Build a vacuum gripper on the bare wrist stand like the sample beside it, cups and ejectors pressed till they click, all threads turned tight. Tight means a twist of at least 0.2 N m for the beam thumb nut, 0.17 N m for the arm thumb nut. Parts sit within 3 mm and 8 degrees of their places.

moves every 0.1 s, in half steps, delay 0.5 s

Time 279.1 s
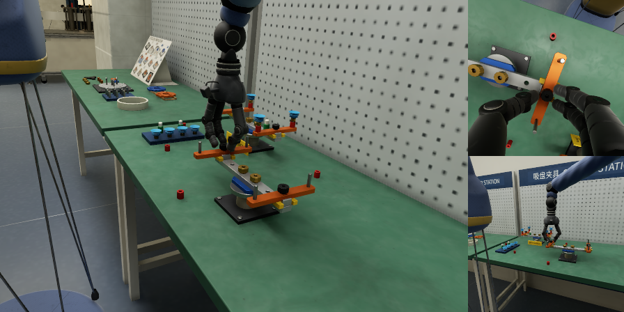C522 R497579469500600500425500566025t500476676i515523678m485523678e516453371

R497498503500406500500
R496496501500406500500
R496496501500406500500e499494501
R496496501499406499500
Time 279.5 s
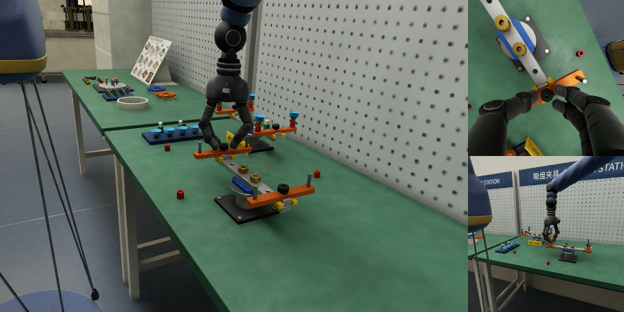C522 R497579469500600500400500499025t500476676i515523678m485523678e517451373

R496498501499406499500
R496498501500404500500e497494497
R497496500500404500500
R497496500500406500500
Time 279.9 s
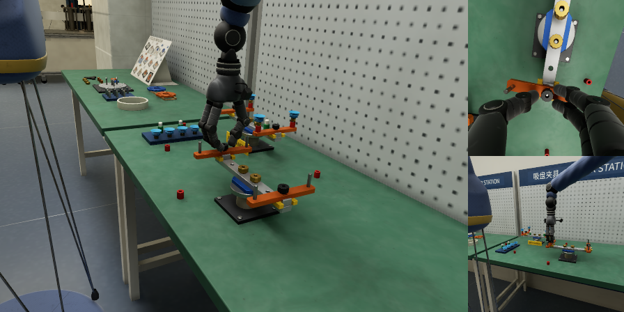C522 R497579469500600500425500434025t500476676i515523678m485523678e517449373

R494498500499406501500e500492503
R494498500497406500500
R497498503499406499500
R497500500500406500500e497496494
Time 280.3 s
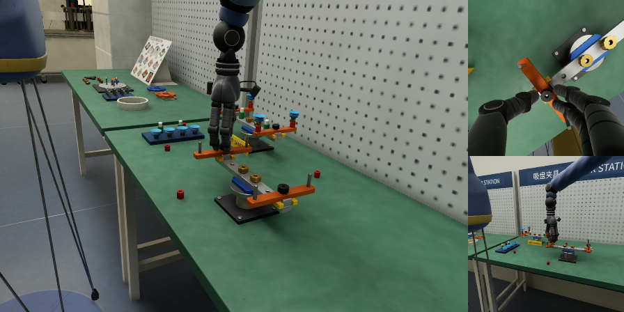C522 R497579469500600500487500401025t500476676i515523678m485523678e517447375

R496500498500418500500
R496500498500434500500
R497500500500458500500
hold
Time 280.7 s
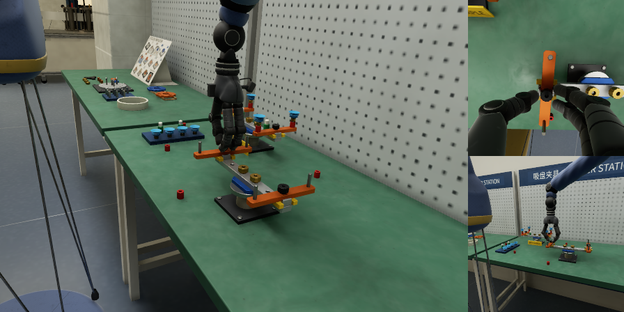C522 R496579469500600499556500417025t500476676i515523678m485523678e517445376

hold
R496496501t500501500i500498500m500499500
Rt500504500i500495500m500495500
Ri500495500
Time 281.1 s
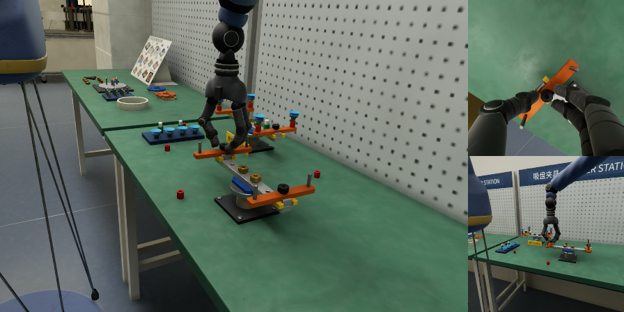C522 R496580469500600500594500465025t500476676i515523678m485523678e517444376

R497498500500502500500t500504500i500495500m500495500
Rt500501500i500495500m500495500
R497498500500504500500t500499500i500495500m500495500
R497498503500510500500i500500499m500495500
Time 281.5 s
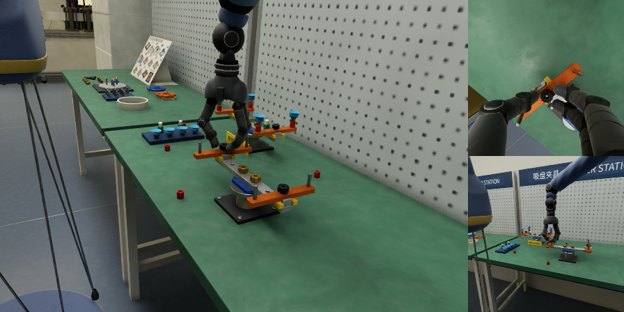C522 R496580469500600500596500471023t500476676i515522678m485522678e517444376

R497498503500520500500t500509497i500493497m500495498e500498503
R496496501500538500500t500525489i500481492m500482492
R496496501500556500500t500537480i500470486m500472485
R497496503500574500500t500531483i500475488m500475487
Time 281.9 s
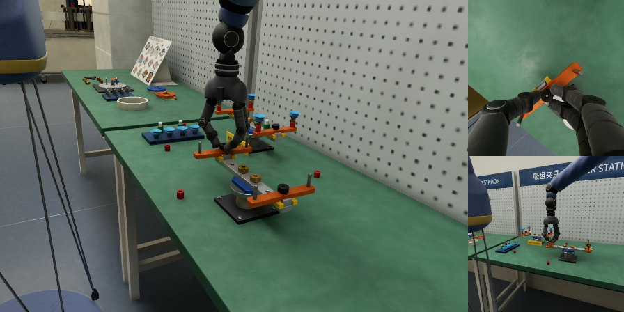C522 R496580469500600500595500470015t500479677i515517679m485516678e517444376

R499496501500588500500t500534481i500474487m500472486e497512491
R499496501501594499500t500537478i500471485m500469483
R499494501501594499500t500538476i500470484m500468482e497508494
R499494501500594500500
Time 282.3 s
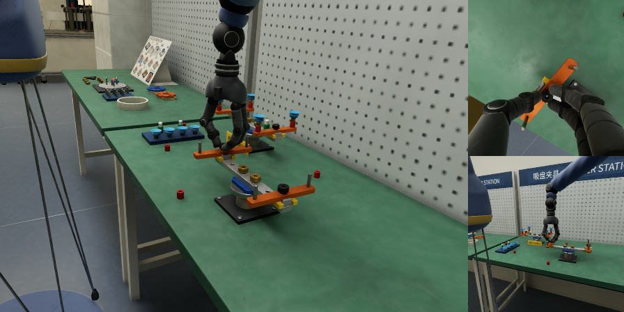C522 R496580469500600500587500450010t500482676i515514677m485514678e517444376

R499496501500592500500
R499494501501592499500e496510484
R497494500501594499500
R499494501501594499500e497508491
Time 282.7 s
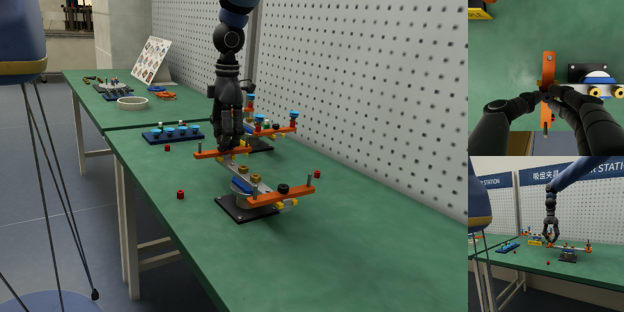C522 R497580470500600500538500407008t500483675i515513677m485514677e517446376

R499494501501594501500
R499494501503594500500
R497494500501594499500e496508490
R497494500501592499500
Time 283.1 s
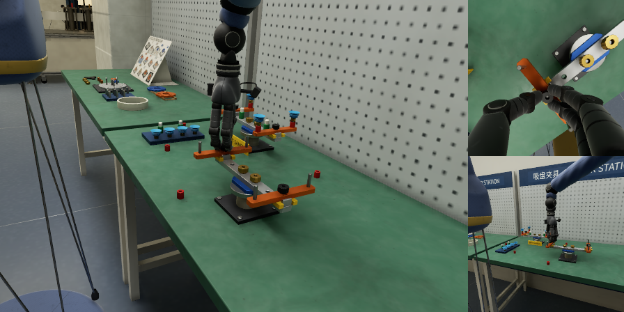C522 R497580469500600500469500405008t500483675i515512677m485514677e517448375

R499494501501592499500
R499494501500584500500e497508491
R499494501500568500500
R497494503501544499500
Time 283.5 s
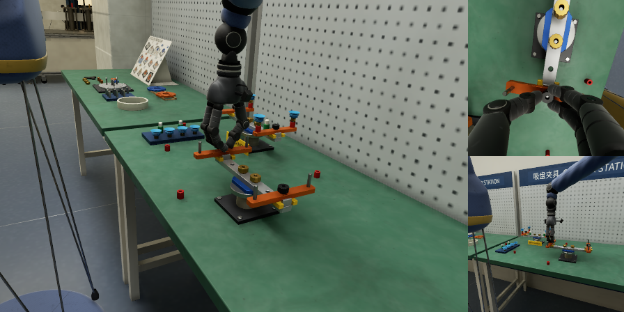C522 R497580469500600500414500449008t500483675i515512677m485514677e517450373

hold
hold
R497494503499500499500
hold
